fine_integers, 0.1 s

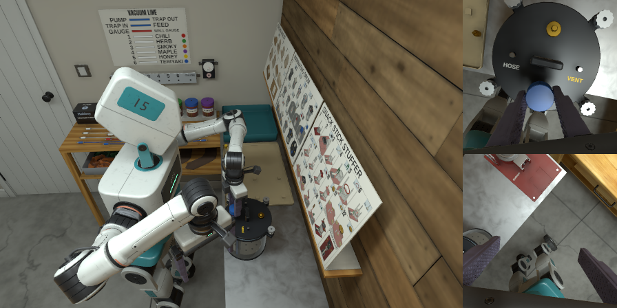R 359 -338 1294, 0 0 -100, -72 -70 0, 128. L 384 0 1092, 0 0 -100, 52 -86 0, 43. Base. Camera 481 -702 1997, -11 75 -66, 99 15 -1
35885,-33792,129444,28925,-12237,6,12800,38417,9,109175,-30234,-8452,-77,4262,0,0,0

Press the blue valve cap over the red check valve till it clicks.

35910,-33766,129455,28923,-12236,8,12800,38002,-189,108374,-30240,-8456,-40,3264,7,-2,2
